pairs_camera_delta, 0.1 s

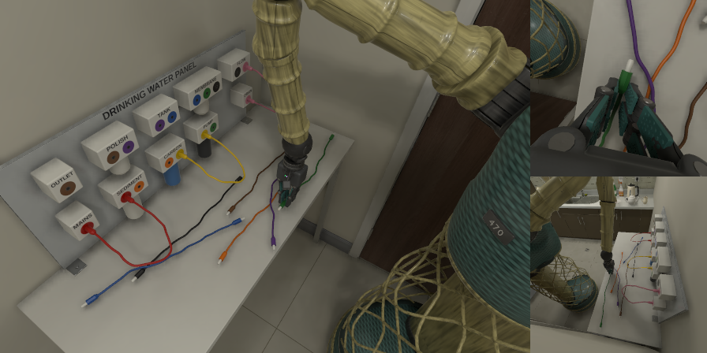R 74 69 1071, -7 72 69, -83 -43 36, 13. Base. Camera 867, 4 -69 -72

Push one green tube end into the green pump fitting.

position x=-19 y=-41 z=-12 rotation rx=-0.4 ry=+9.5 rz=+9.3 grip=-13 | base forward=+0 left=+0 turn_left=+0.0
